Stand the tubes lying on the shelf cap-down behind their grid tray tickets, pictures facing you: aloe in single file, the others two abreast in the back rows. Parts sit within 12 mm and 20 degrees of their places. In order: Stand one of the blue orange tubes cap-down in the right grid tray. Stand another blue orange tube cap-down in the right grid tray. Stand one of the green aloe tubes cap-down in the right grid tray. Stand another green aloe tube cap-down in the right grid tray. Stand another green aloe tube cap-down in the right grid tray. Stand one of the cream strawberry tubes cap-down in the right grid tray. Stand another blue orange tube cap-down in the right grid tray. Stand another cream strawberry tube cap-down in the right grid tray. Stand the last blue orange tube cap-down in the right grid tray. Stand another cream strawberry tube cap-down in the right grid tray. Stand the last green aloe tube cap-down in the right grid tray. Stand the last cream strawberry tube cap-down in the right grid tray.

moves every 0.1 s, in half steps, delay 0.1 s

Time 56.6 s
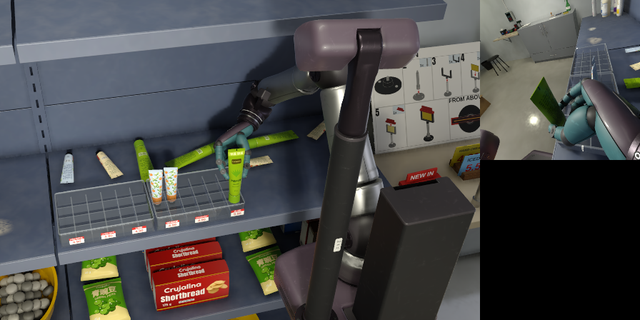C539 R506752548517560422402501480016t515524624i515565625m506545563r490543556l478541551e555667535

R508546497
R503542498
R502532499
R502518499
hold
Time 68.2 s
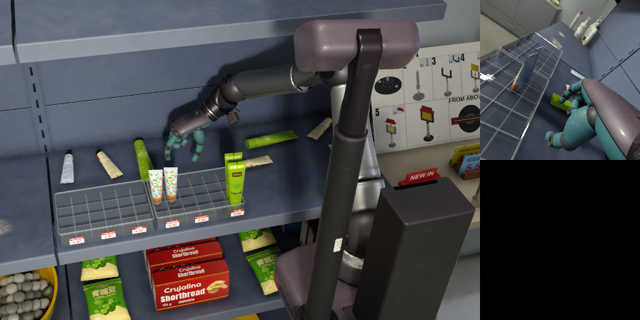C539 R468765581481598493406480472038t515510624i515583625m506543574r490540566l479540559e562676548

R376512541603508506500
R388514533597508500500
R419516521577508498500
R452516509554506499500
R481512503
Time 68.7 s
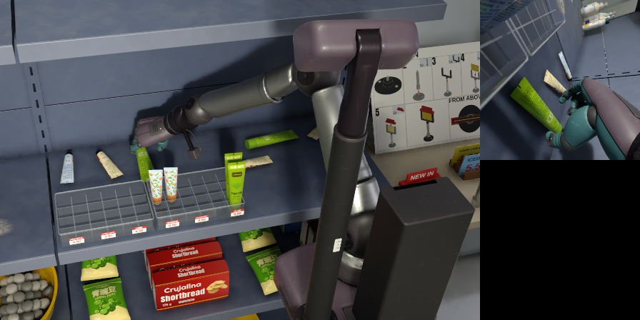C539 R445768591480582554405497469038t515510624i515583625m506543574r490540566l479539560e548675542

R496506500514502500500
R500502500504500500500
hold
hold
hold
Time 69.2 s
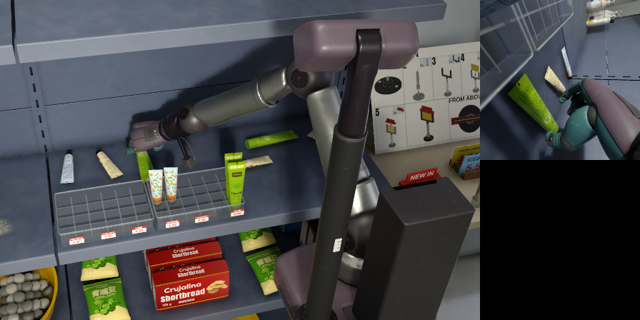C539 R444769592481577561405500470038t515510624i515583625m506543574r490540566l479539560e544676541

R503514498t500506500i500495500
R504530495500498500500
R505542497i500495500
R503542498t500504500i500495500
R502532499i500495500
R502522499t500503500i500495500
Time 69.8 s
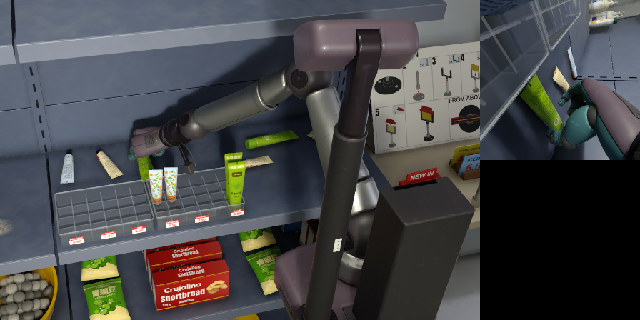C539 R444776592480577561405500469027t515517624i515575625m506543574r490540566l479539560e545680546

Rt500503500i500495500
R502504499t500504500i500495500
Ri500495500
Rt500504500i500495500
Rt500500501i500499500
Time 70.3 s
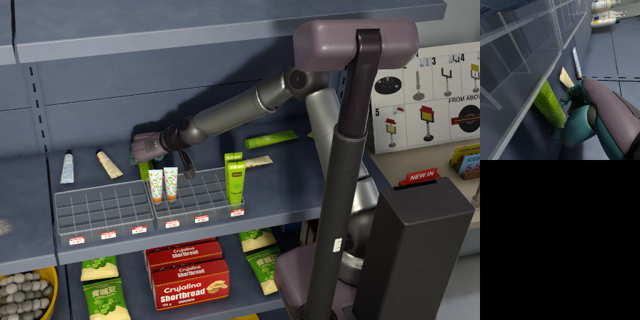C539 R444778592480577561405500469020t515521624i515569626m506543574r490540566l479539560e545682547

Rt500503500i500496499l500500499
Rt501508499i501492498m500500497r500500498l500500498
R503496498t501512497i501489497r500500497l501500497
R503488498m500500497r500500497
R503478498t501512497i501488497m500500497r500500497l501501497
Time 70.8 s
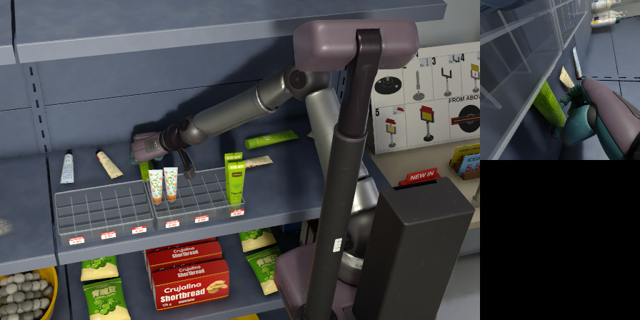C539 R444778592480577561405500469017t515523624i515567625m507544572r490540564l479539557e545681547

R504466500496498498500t501511498m500500497r500500497
R506458498489496493500i502488497m500500497r500500497l500500498
R520454494475492483500m500500497r500500497l500500498e474462441
R540452489461492473500
R570446477449496464500t500511498m500500497r500501497l500501498
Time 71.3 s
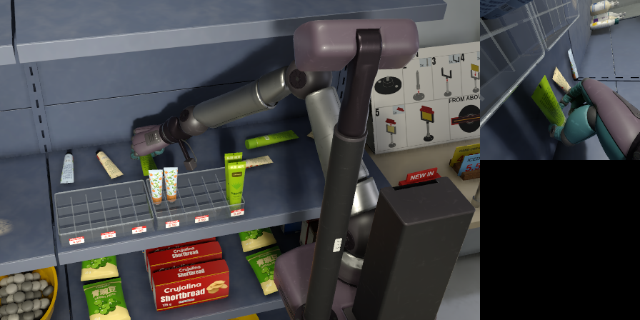C539 R446772591483582554406503466016t515524624i515565625m507544567r490540559l479540554e542675538

R597440467440504458500
R618436458432512456500
R626434456424518456500m500501498r499501499l500501499
R626432456414522458500
R625430458403526460500
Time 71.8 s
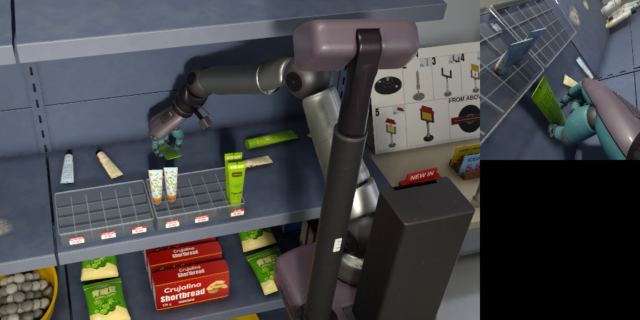C539 R466761582510599512407513467016t515524624i515565625m507544564r490541557l478541552e543670532

R627432464392526464500r500502499l500501499
R633438470386526473500
R632456468391524489500e548538572
R621476463406522501500
R588494456433518507500
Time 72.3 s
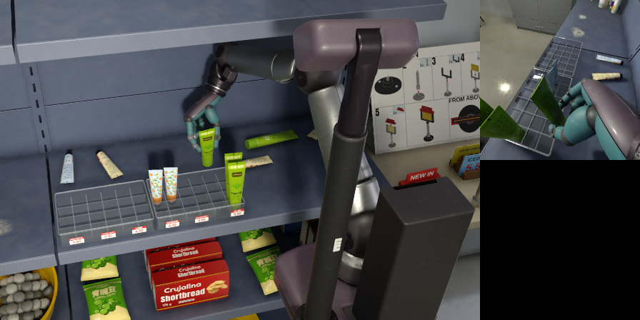C539 R490749573524581447404511473016t514524624i515565625m507545563r490543556l478542551e549675542

R553502457459512507500
R523504469
hold
hold
hold
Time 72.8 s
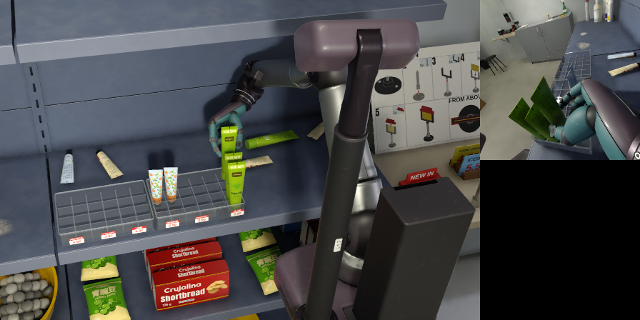C539 R501748565516562423402500480016t514524624i515565625m507545563r490543556l478542551e556675545

R502512499499500498500
R500526500498500497500
R503538501
R506544501
R507544500
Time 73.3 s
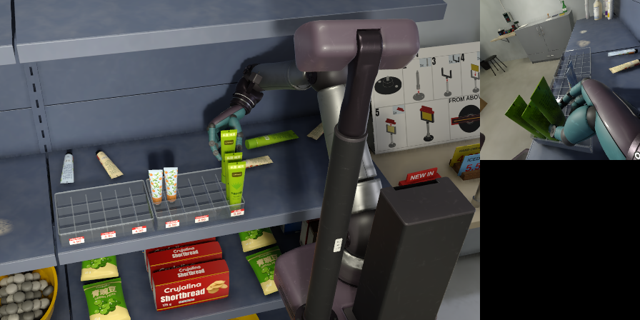C539 R501752566517561422402501480016t514524624i515565625m507545563r490543556l478542551e555678548

R504546500
R502540499
R502532499500500500500
hold
R502508499
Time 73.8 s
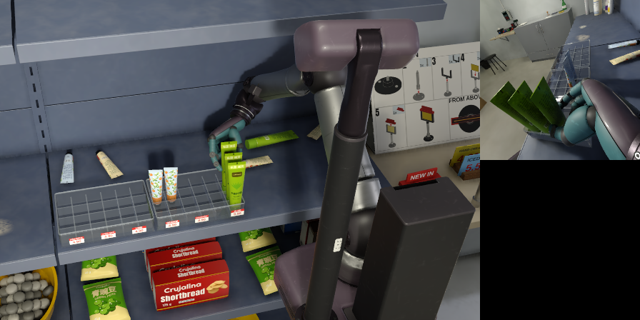C539 R501760566517560422402501480016t514524624i515565625m507545563r490543556l478542551e554681550

hold
hold
R502502499t501506499i501495499
Rt499500500i499500500
R503500501t500498500i500502500
R503496501t499496500i500504500
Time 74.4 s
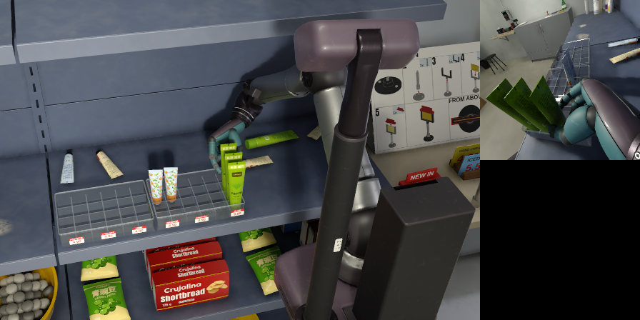C539 R501762566517560422402502480019t515522624i515567625m507545563r490543556l478542551e554681551

R502492506t500490500i501512500m500499503r500499502l500499501
R500486512i500512500m500500506r500497503l501497503
R497478525t500496500i499507500m500500506r500498506l501498506
R489470535504500502500m499500506r500499504l500499503
R467472538519498512500t500501500m499499505l500500502
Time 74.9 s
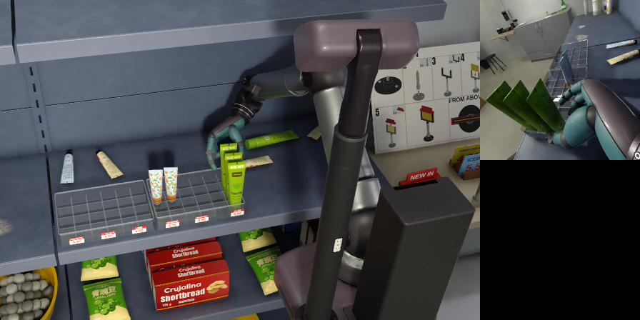C539 R500759568517561422402502480033t515514624i515579625m507544569r490540561l478540555e554682551

R440480533537494521500m500499504r500500502l500500502
R407494521560490535500
R385506514576486544500r500500502e474468459
R370516512590486552500r500500502l501500502e476462451
R364520510596486555500r500500502e482460450
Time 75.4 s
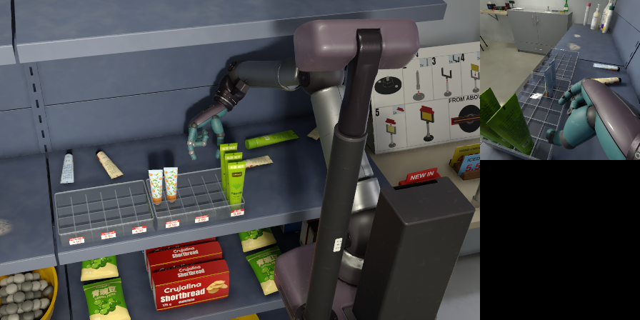C539 R484758575506585448404490473032t515514624i515579625m506543574r490540564l478540557e551680549

R364524513598488554500r500500502e487466454
R364522513598490549500
R363522516592492541500
R360520515584494532500
R358518515574492524500
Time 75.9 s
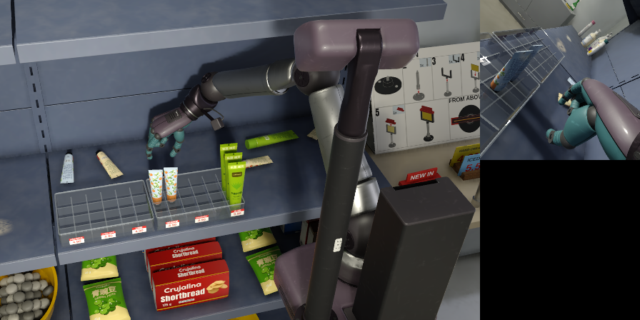C539 R454764581476597510412483455032t515514624i515579625m506543574r490540566l479540559e547674540

R356518516566490518500
R361516517558490513500
R375518516549490509500
R406522512538492507500
R440522507527496504500
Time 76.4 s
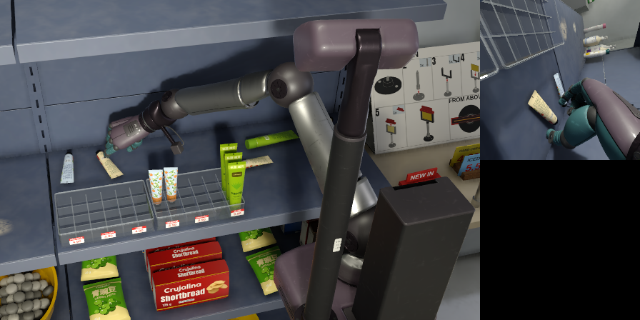C539 R426767586465581546417496444032t515514624i515579625m506543574r490540566l479540559e534682540

R472518504515498502500
hold
hold
hold
R502498499
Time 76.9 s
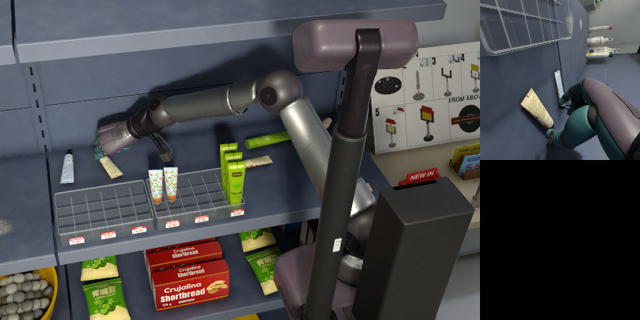C539 R420770587463576553418500443032t515514624i515579625m506543574r490540566l479540559e529687541

hold
R502506499t500505500i500495500
R503520498500498500500e494512506
R504534500t500505500i500495500e494520513
R504542500t500504500i500495500e495524518
R503538498t500504500i500495500e496524519
R503528498t500504500i500495500e497518514
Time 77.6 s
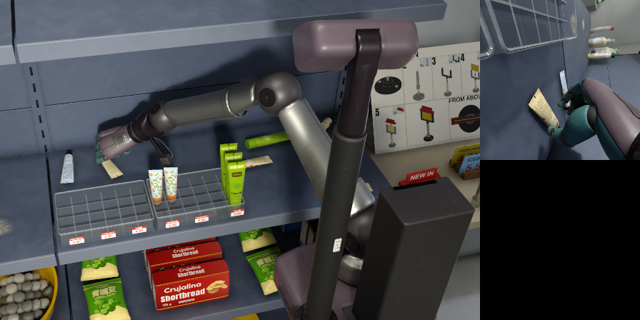C539 R420775587463576553418500442023t515520624i515573625m506543574r490540566l479540559e528689542

R503516498t500504500i500494500
Rt500504500i500494500
R502502499t500505500i500494500
Rt500505500i501494500
Rt501503499i501496499
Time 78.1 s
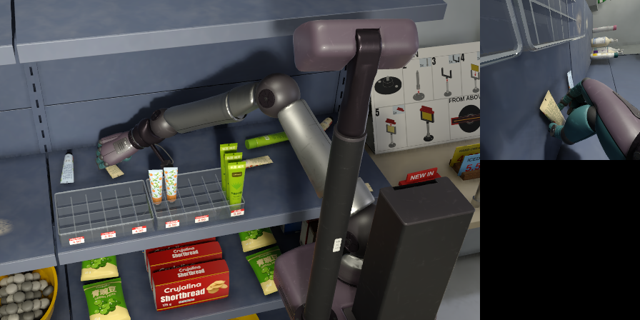C539 R420779587463577553418500442014t515525625i515566626m507543574r490540566l479540559e528691544

Rt501507498i502492497m500500498r500500498l500500499
Rt501512497i502488496m500500497r500500497l500500497
Ri501489497m500500497r500500497
R503492498t501512497m500500497r500500497l501501498
R503482498m500500497r500500497l501501498
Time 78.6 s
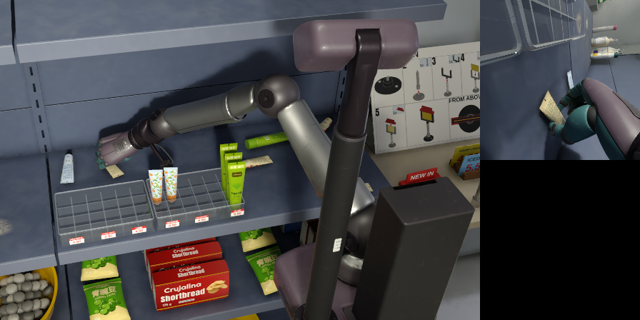C539 R420779587463577553418500442011t515527624i515563625m507543570r490540562l479540556e528691544

R508466497497500499500m500500497l501501498
R518450491491502496500i502489497m500500497r500500497l500500498
R540442481475506490500
R571440467455514481500t501510498m500500497r500501497l500500498
R598442457435518472500
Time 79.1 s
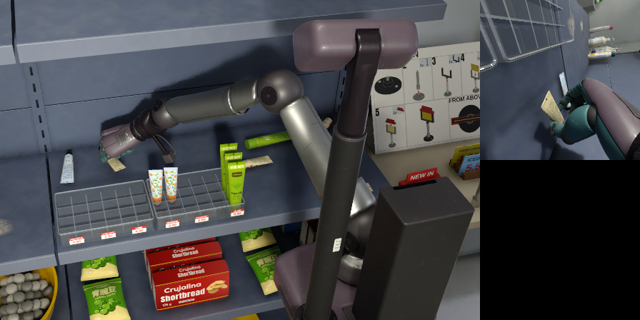C539 R425770584468584544417497445011t515527624i516563625m507543566r490540558l479541553e530684539

R615442450416522465500
R622440446405524459500m500501498r499501499l500501499
R623438448396526455500e518490503
R624436449392528453500
R626442453389530452500m500501499r500501499l500500499
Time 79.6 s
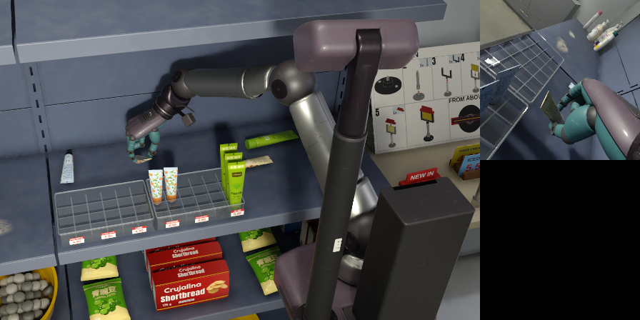C539 R450759572496599486407491464012t515527624i516563625m507544563r490542557l478542552e536677536

R629452456391530455500
R628470459395532462500
R606486459411528471500
R574496460436522481500
R540502465463514490500
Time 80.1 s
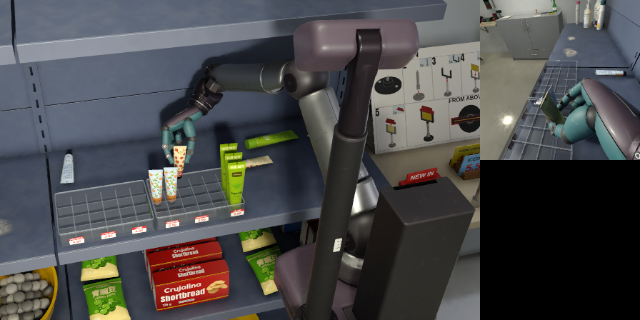C539 R473752561508568427401499488012t515527624i516563625m507545562r490542556l478541551e544678543

hold
R507500489
R505498497497500499500
hold
hold
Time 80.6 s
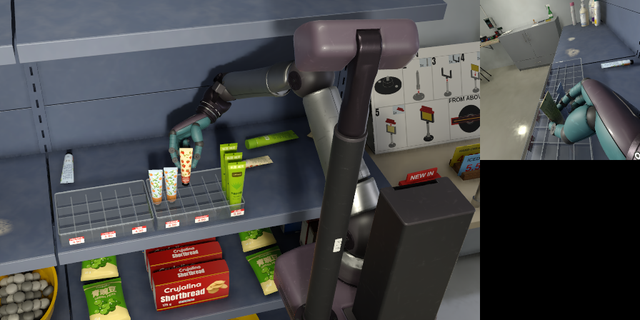C539 R475752558507562422400500491012t515527624i516563625m507545562r490542556l478541551e545678543

R503512501497502499500
R501526502496504500500
R502538503494504499500
R501540502e486522516
R503542501e485522514
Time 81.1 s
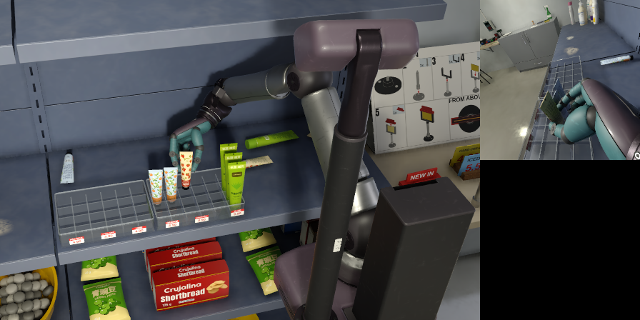C539 R475757559506560420400500493012t515527624i516563625m507545562r490542556l478541551e544680546

R502544499e485522514
R503540501e490520514
R503532501
R503518501
hold
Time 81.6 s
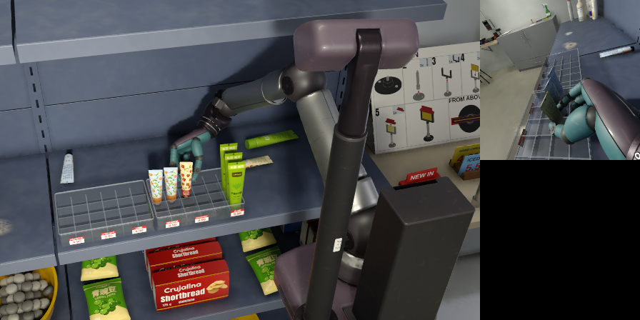C539 R475765559506559420400501493012t515527624i516563625m507545562r490542556l478541551e542684548

R503502498
hold
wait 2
R502500499t501506499i501495499
Rt501500500i500499500
R503498501t500498500i500502500
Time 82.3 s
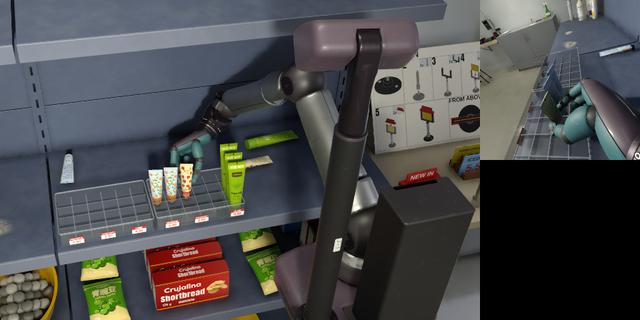C539 R475765559506559420400501493012t516527624i516563625m507545562r490542556l478541551e542684548

R504496502t500496500i500504500
R503492508t499490500i500512500m500499503r500499502l500499501
R501486513t499488500i499515500m500499506r500497503l501497503
R500476526t499492500i499510500r500498506l501498505
R495468537504500500500t500497500m499500506r500499504
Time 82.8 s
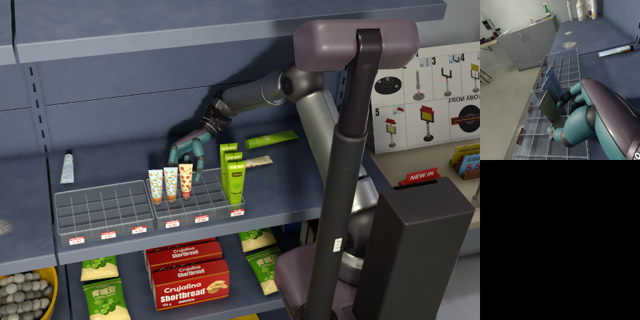C539 R475764560506559420400501493031t515515625i515578626m507544567r490540558l478539553e542685549

R470468538525500494500m499500506r500500503
R438474530548500486500m500499505r500500502l500500502
R399484517574500479500r500500502
R374496507595498475500m500500501r500500502l501500502
R356502504608494476500r500500502l501500502e405478380
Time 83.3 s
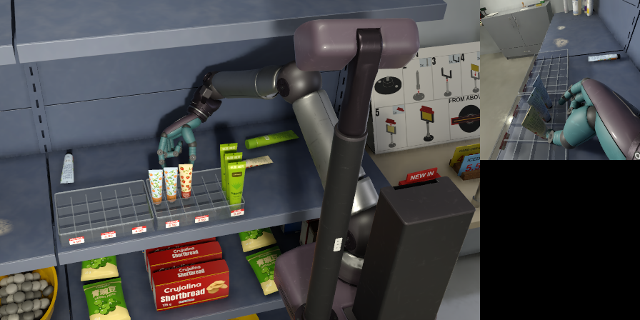C539 R467761567510574434401509494032t515514625i515579626m506543574r490540563l478539557e538682544

R350506506616488481500r500500502
R349508508615482491500r500500502l500500501
R350512510612476500500l500500501
R352514513602472511500
R352514516590472519500
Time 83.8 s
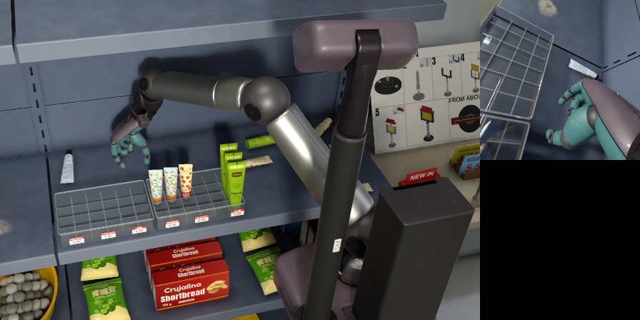C539 R434764572523597512403523499033t515514625i515579626m506544574r490540566l479539559e516683517

R354516520574474527500
R357516522560476531500
R366516524545478530500
R379518522533480529500
R409522517524486523500
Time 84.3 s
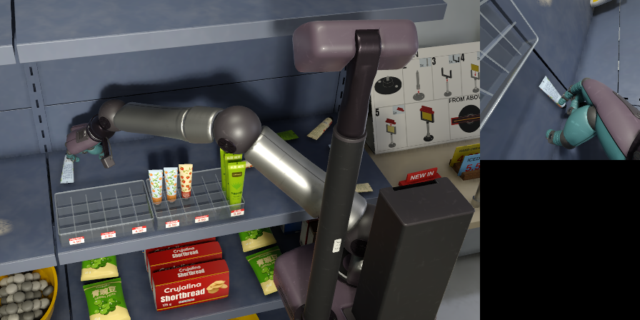C539 R407766578503584554401510491033t515514625i515579626m506544574r490540566l479539560e505694512

R442524513516490518500
R473518506
hold
hold
R503500501
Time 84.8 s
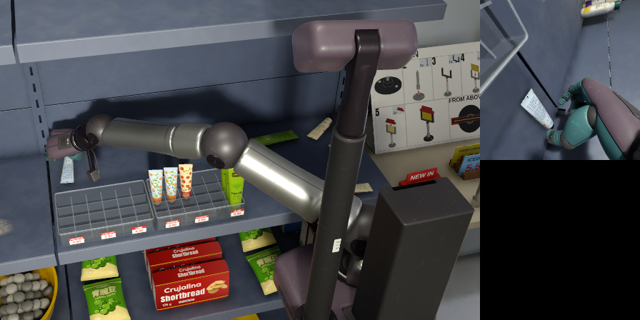C539 R393770581490577563401500484033t515514625i515579626m506544574r490540566l479539560e500704514

hold
hold
R503514501t500505500i500494500
R504528500
R504542500t500505500i500494500
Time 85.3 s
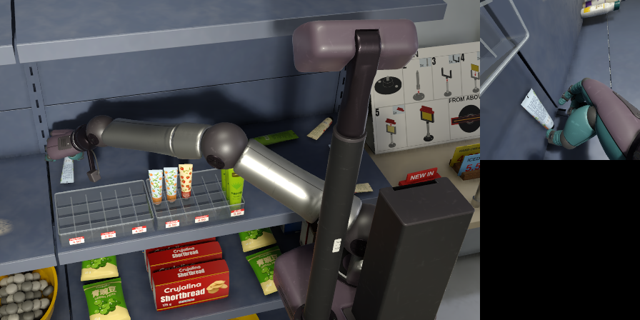C539 R393770581490577563401500484031t515515625i515578626m506544574r490540566l479539560e500704514

R504542500t500504500i500493500
R503534498t500504500i500493500
R502520499t500504500i500493500
R502510499t500505500i500493500
Rt500505500i501493500
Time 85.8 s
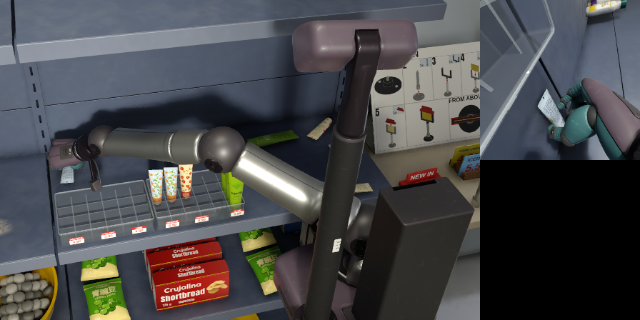C539 R393778581490577563401500484019t515522625i515568626m506544574r490540566l479539560e499708515

Rt500505500i501492500
Rt500504499i501494498
R504498500502498499500t500508498i501491497m500500498r500501498l500501498
Rt501513496i502488495m500500497r500500497l501500497
Rt501513497m500500497r500500497l501500497
